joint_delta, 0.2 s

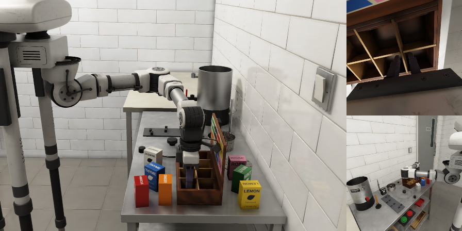R joints -32 91 95 110 91 85 103, 674 -183 38, 0 0 -100, -1 -100 0, 24. Torso joints 589. Base. Camera 590 -1136 607, 3 94 -34, 100 -2 2

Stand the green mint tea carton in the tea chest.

R499514482502481512500500
